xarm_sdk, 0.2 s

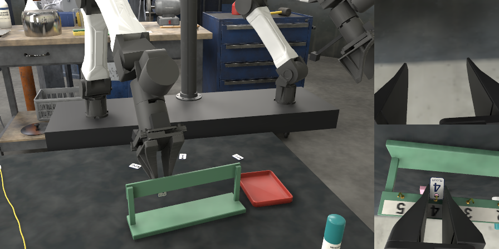R 518 -164 64, 64 10 -76, -16 99 0, 17. L 256 418 168, 61 33 -72, -54 84 -7, 75. Camera 1062 -222 425, -90 18 -40, 19 98 0
right.set_servo_cartesian([517.6, -163.7, 63.7, -179.9, 40.6, -170.8])
right.set_gripper_position(198)
left.set_servo_cartesian([255.6, 418.0, 167.9, -174.5, 43.7, -143.8])
left.set_gripper_position(850)

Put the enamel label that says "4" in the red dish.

right.set_servo_cartesian([515.1, -163.6, 65.9, -179.8, 34.7, -171.1])
right.set_gripper_position(172)
